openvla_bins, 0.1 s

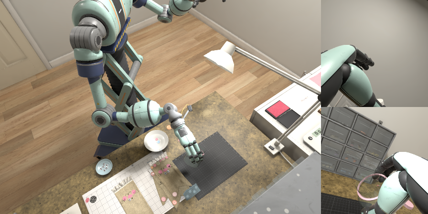R 155 202 967, 40 82 40, 18 36 -91, 63, tips 16 10 125, 21 87 125, 4 89 125, -12 86 122. L 199 -450 935, -15 77 -62, -87 19 45, 96, tips 15 12 123, 21 -106 124, 4 -106 125, -13 -107 122. Camera 1044, -9 -60 -79

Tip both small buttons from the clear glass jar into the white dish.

133 132 127 135 140 126 129 128 128 128 128 128 128 128 128 128 128 128 128 128 128 128 128 128 128 255 128 128 128 128 128 128 128 128 128 128 128 128
